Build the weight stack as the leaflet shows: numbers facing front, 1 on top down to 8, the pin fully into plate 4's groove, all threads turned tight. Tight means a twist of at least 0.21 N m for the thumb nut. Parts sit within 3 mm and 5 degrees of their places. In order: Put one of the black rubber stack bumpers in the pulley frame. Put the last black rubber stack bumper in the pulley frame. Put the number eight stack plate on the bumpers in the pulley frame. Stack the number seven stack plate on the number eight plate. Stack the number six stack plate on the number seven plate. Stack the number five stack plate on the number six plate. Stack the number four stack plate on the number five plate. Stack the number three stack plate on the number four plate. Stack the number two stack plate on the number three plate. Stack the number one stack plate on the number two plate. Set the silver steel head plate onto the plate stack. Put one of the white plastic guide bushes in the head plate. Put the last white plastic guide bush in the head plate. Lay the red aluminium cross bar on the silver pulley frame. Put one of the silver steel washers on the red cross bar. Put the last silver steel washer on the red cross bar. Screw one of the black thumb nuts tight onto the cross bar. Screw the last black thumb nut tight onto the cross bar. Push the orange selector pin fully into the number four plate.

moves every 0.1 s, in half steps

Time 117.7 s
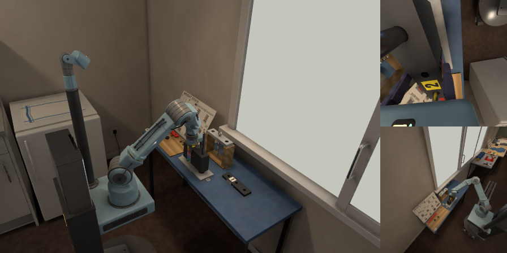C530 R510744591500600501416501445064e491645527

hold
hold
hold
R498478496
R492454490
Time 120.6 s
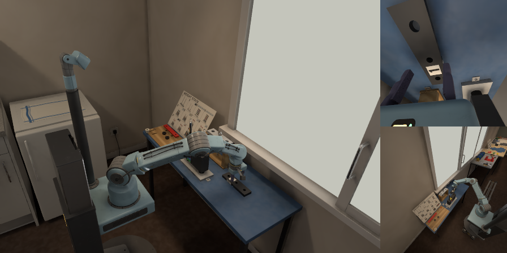C530 R570766553500600500416500446064e515676508

hold
hold
R500516500
R502530499
R502538499
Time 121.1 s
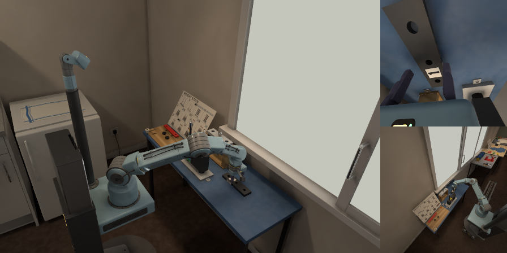C530 R571770553500600500416500446064e516677509

R501534502
R498534501
R500528500500500500492
R503516501
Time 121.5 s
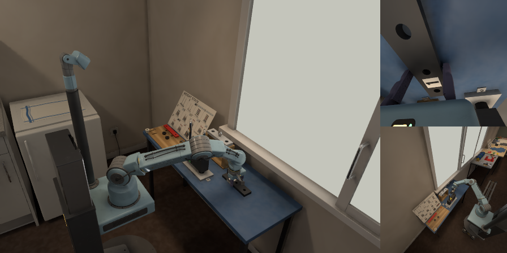C530 R571776553500600500416500446064e517682509

R506506504
R503502501
hold
hold
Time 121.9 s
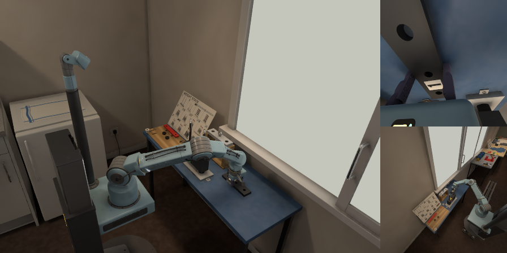C530 R571778553500600500416500446056e518683510

R500500500500500500460
R500500500500500500460
R500500500500500500460
hold
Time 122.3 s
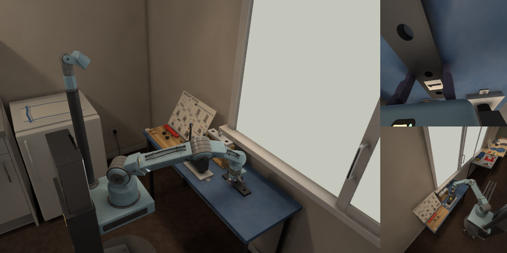C530 R571778553500600500416500446055e518683510

hold
hold
hold
hold
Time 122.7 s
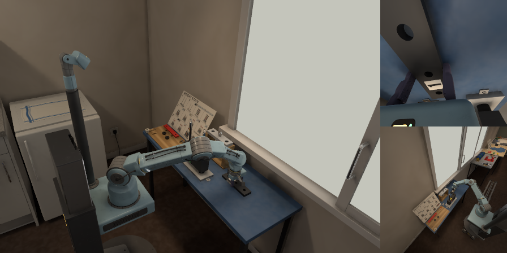C530 R571778553500600501416500446055e518683510

R499476503
R494452507e488470496
R482424520e479450496
R467406529
